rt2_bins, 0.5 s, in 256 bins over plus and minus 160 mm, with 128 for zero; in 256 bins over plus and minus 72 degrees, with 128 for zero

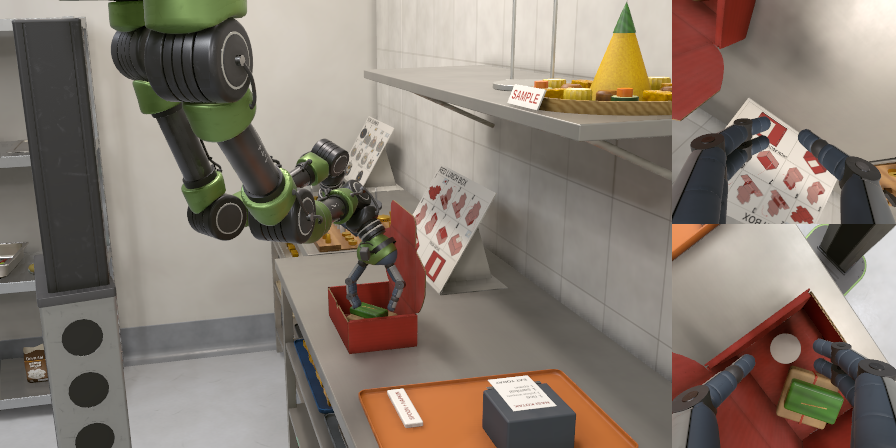R 507 111 955, -16 -18 -97, -75 66 0, 63, tips 0 -41 145, 12 39 147, -12 40 146. L 615 420 1030, 52 -11 -84, -27 92 -29, 30, tips 0 24 145, 12 -23 147, -12 -23 146. Base. Camera -153 -1305 1571, 36 89 -27, 92 -38 -3

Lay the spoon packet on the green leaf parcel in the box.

0 110 98 144 129 126 137 154 128 134 128 128 121 128 128 122 128 128 128 128 128 128 128 195 128 128 128 128 128 128 128 128 128 128 128 128
